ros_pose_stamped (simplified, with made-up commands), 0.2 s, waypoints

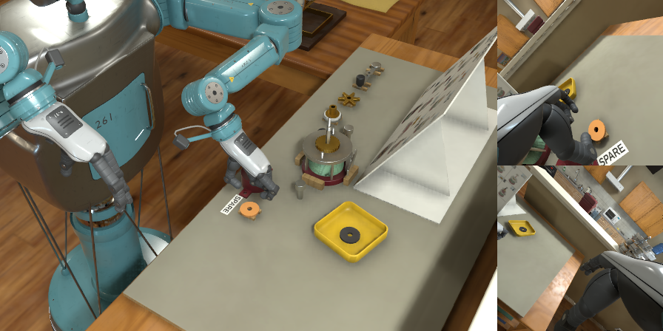R 432 -305 315, 0 0 -100, 100 0 0, 96, tips 15 -12 123, 21 106 124, 4 106 125. L 501 -1 67, 0 0 -100, -100 -3 0, 28, tips 16 -17 107, 16 -77 107, 6 -43 74. Base. Camera 993 -702 944, -42 60 -68, 83 55 -3
right_pose: {position: {x: 0.4324, y: -0.3055, z: 0.3154}, orientation: {x: -0.707, y: -0.707, z: 0.000, w: 0.000}}
right_gripper: {position: 0.0960}
right_thumb: {thumb_x: 0.0150, thumb_y: -0.0120, thumb_z: 0.1231}
right_index: {index_x: 0.0212, index_y: 0.1056, index_z: 0.1243}
right_middle: {middle_x: 0.0040, middle_y: 0.1063, middle_z: 0.1253}
left_pose: {position: {x: 0.5007, y: -0.0006, z: 0.0669}, orientation: {x: -0.719, y: 0.695, z: -0.001, w: 0.001}}
left_gripper: {position: 0.0283}
left_thumb: {thumb_x: 0.0162, thumb_y: -0.0168, thumb_z: 0.1066}
left_index: {index_x: 0.0162, index_y: -0.0769, index_z: 0.1074}
left_middle: {middle_x: 0.0061, middle_y: -0.0433, middle_z: 0.0739}
base: {forward: 0.0000, left: 0.0000, turn_left: 0.000}

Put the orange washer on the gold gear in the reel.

right_pose: {position: {x: 0.4328, y: -0.3053, z: 0.3156}, orientation: {x: -0.707, y: -0.707, z: 0.000, w: 0.000}}
left_pose: {position: {x: 0.4983, y: -0.0013, z: 0.0524}, orientation: {x: -0.709, y: 0.706, z: 0.000, w: -0.001}}
left_gripper: {position: 0.0278}
left_thumb: {thumb_x: 0.0156, thumb_y: -0.0165, thumb_z: 0.1064}
left_index: {index_x: 0.0161, index_y: -0.0763, index_z: 0.1074}
left_middle: {middle_x: 0.0061, middle_y: -0.0433, middle_z: 0.0735}
base: {forward: 0.0000, left: 0.0002, turn_left: 0.000}
